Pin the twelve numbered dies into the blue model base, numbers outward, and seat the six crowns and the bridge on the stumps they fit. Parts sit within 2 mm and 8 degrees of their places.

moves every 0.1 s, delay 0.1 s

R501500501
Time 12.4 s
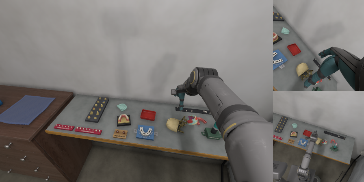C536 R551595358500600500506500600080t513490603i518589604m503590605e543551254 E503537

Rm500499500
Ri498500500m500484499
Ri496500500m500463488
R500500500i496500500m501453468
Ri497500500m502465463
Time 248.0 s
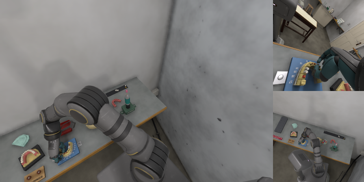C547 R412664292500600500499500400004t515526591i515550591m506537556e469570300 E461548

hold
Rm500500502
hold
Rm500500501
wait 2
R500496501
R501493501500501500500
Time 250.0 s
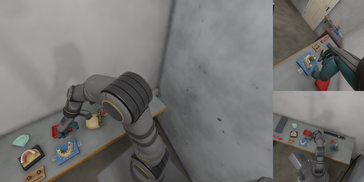C547 R427639311500600500421500439008t515524591i515555591m506537562e499550290 E461548

R533475547500554500500
R532479549500553500500
R532482553500554500500
R532487555500553500500
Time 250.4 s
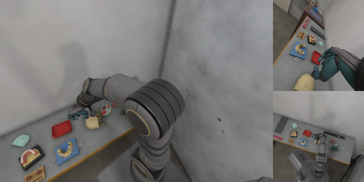C547 R437630325500600500400500492008t515524591i515555591m506537562e511547281 E461548

R532492559500554500500
R532497563501554500500
R531504567501553500500
R530511571501552500500
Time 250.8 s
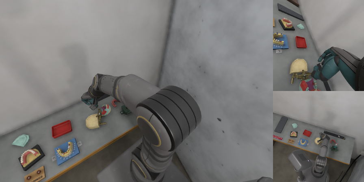C547 R446627345500600499412501548008t515524591i515555591m506537562e513547280 E461548

R529519574500549500500
R527527575500546500500
R525534575501542500500
R523541574501538500500
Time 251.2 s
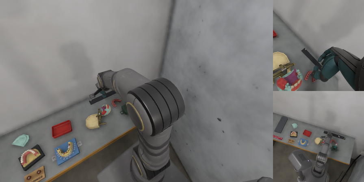C547 R456633366500600499453501588008t515524591i515555591m506537562e507549290 E461548

R520547573501533499500
R518551571501529499500
R516555567501524499500
R514556562501520499500
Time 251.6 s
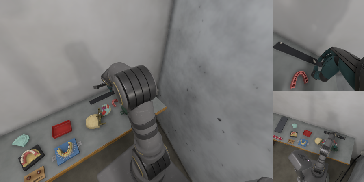C547 R461644386499600499483501598008t515524591i515555591m506537562e499554303 E461548

R511553552501516499500
R508546541501512499500
R505535527
R502524515
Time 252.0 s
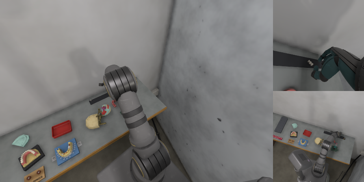C547 R465660403499600499502501600008t515524591i515555591m506537562e489566317 E461548

R501513507
R500506503500501500500
hold
hold
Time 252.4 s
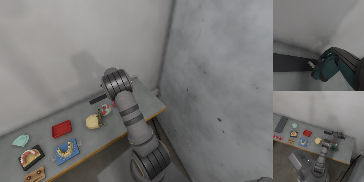C547 R466666406500600500505500600008t515524591i515555591m506537562e486571321 E461548

hold
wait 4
R499502501
R498506501
R496511502
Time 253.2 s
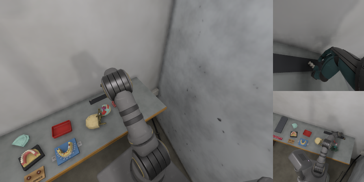C547 R466666407500600499506501600008t515524591i515555591m506537562e486572321 E461548

R496515502
R496515502
R498513502
R499508501
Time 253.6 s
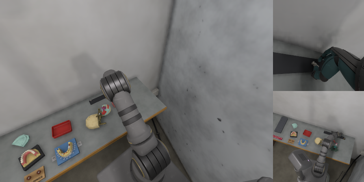C547 R464671407500600499506501600008t515524591i515555591m506537562e484574322 E461548

hold
hold
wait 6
Rt500505500i500495500
hold
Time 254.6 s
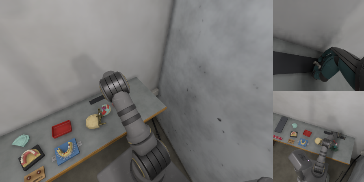C547 R464672407500600499506501600008t515524591i515555591m506537562e483576323 E461548

Ri501495500
Ri501495500
Ri501495500
Rt500502500i500495500
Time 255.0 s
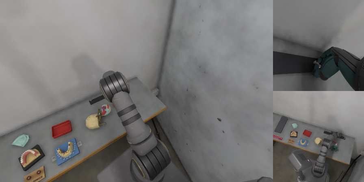C547 R464672407500600499506501600001t515529591i515549592m506537562e483576323 E461548

Rt500500499i500499499
Rt500502498i500499498m500500498
Rm500500497
Rt501504499i501496499
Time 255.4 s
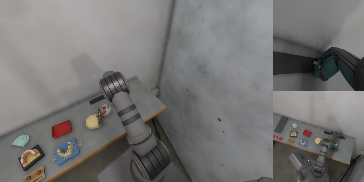C547 R464672407500600499506501600001t514529590i515547592m506537562e483576323 E461548

Rm500500497
hold
Rm500500497
hold
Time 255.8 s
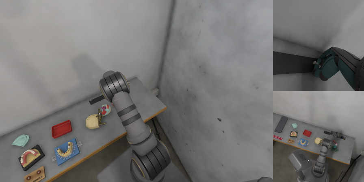C547 R464672407500600500506501600000t515529591i516547592m506537558e483576323 E461548

hold
R500498500
R500494500
R500486498
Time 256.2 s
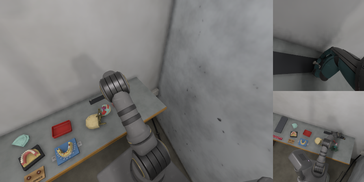C547 R464672407500600499506501600000t515529591i516547592m506537556e483576323 E461548

R499476494500499500500
R497465485500497500500
R494456475500494500500
R491449461500491500500
